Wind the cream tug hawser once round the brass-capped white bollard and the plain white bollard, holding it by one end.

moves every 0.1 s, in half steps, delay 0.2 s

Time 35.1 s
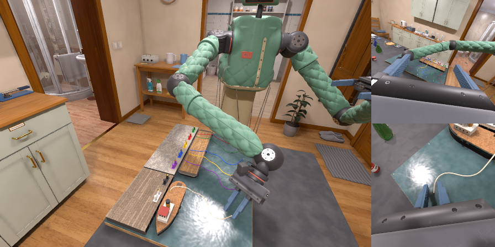C530 R539628331444570456438500578022e494563455 L641545395400507499499497600110e747614485

R497502501e519498490
hold
hold
R497500503500500500495
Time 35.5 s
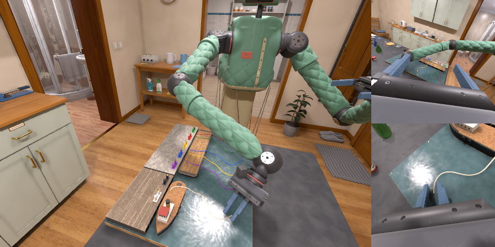C530 R539630330444570455438500578019e495561454 L641545395400507499499497600110e747614485

hold
R497500503500500500495
hold
R497500501500500500497
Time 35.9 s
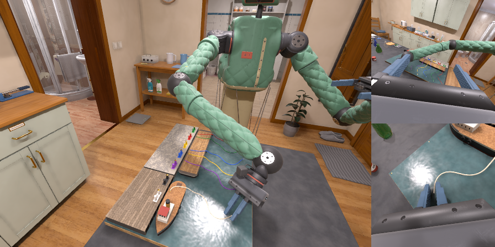C530 R539630330444570455437500578015e495561454 L641545395400507499499497600110e747614485

hold
R497500501501500498497
hold
R497498503
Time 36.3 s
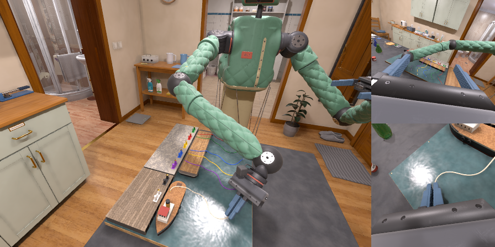C530 R539630330444570455437500578004e495561454 L641545395400507499499497600110e747614485

R495486502
R490474505
R484460507500500500505
R479456511
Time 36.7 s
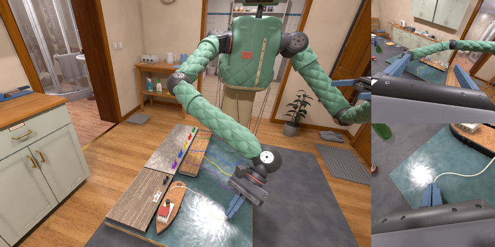C530 R538630330444570455438500578001e494561454 L641545395400507499499496600110e747614485

R468458516 L499496504
R463466518
R459472517
R465478514
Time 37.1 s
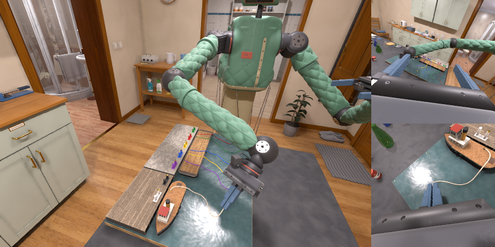C530 R533621332444570455437500578002e488557456 L641545395400507499499497600110e747614485

R479486511
hold
hold
hold
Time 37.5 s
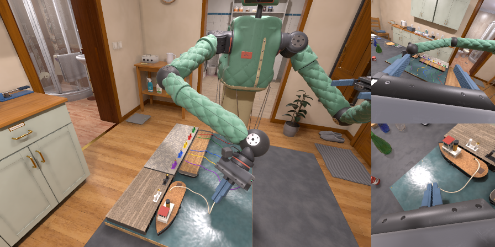C530 R527617335445570455437500578002e482555459 L641545395400507499499497600110e747614485

hold
R477496508
R457496518500502500500
R436494527500504500500
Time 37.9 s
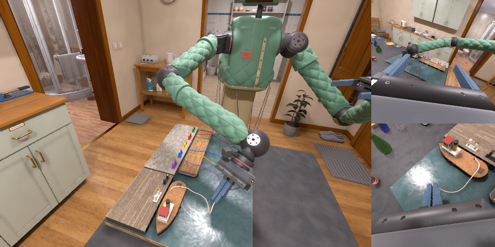C530 R527617335444570455437500578002e482555459 L641545395400507499499496600110e747614485

R423494533 L497496503
R410496534e452494535
R411496536501502498500e451490539
R408496538501500498500
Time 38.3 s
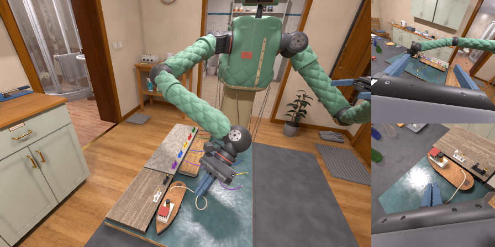C530 R514617339443570457439500579002e472554466 L641545395400507499499497600110e747614485

R408500538 L501498503
R412500533500496500500
R412502528500494500500
R412506522500494500500
